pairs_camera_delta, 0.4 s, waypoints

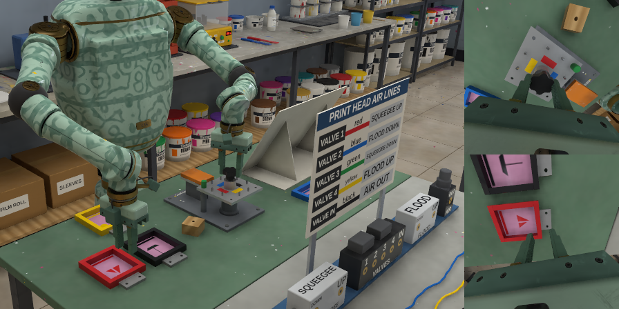R -251 215 1337, -2 92 38, 83 23 -51, 32. L -5 48 1642, -3 92 39, -93 -17 33, 40. Base. Camera 830, 3 -92 -39

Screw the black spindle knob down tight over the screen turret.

R: position x=+0 y=+0 z=+0 | L: position x=+1 y=+0 z=+0 rotation rx=+0.6 ry=-16.5 rz=-7.0 grip=+16 | base forward=+0 left=+0 turn_left=+0.0
